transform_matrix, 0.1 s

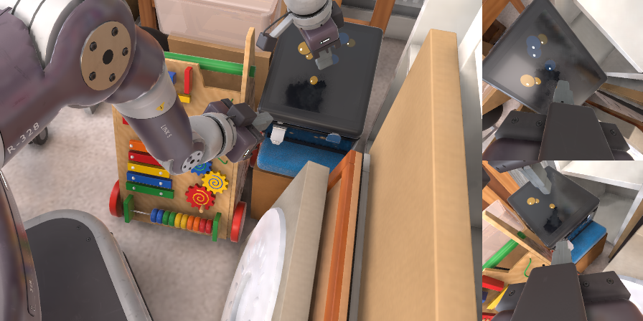R 553 56 430, 81 26 -52, 19 -97 -17, 0. L 713 103 467, 37 -4 -93, -21 -98 -4, 0. Camera 282 -336 1011, 28 48 -83, 87 -49 1
right matrix: 0.551 0.190 0.813 0.553 -0.042 -0.966 0.255 0.056 0.833 -0.175 -0.524 0.430; gripper: 0.000
left matrix: 0.908 -0.205 0.365 0.713 -0.207 -0.978 -0.036 0.103 0.364 -0.043 -0.930 0.467; gripper: 0.000

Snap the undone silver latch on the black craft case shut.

right matrix: 0.551 0.190 0.812 0.552 -0.042 -0.966 0.255 0.056 0.833 -0.175 -0.524 0.414
left matrix: 0.908 -0.206 0.365 0.712 -0.207 -0.978 -0.036 0.103 0.364 -0.043 -0.931 0.451
